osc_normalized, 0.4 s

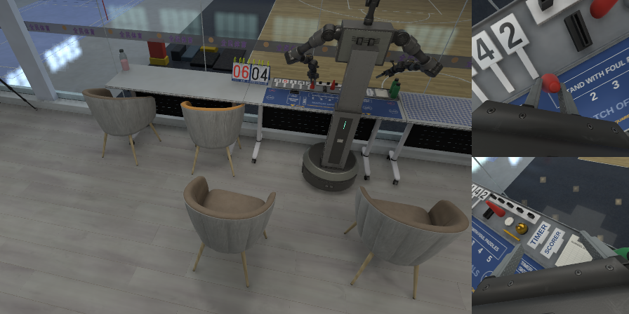R 419 -311 960, 53 47 -71, 67 -74 0, 110. L 355 295 847, 17 -16 -97, -66 -75 0, 31. Base. Camera -2401 427 2269, 72 17 -67, 22 -97 0

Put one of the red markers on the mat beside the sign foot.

[0.000, 0.000, 0.000, 0.000, 0.000, 0.000, -1.00, -0.101, 0.603, -0.003, 0.016, 0.020, 0.108, 0.63, 0.000, 0.000, 0.000]
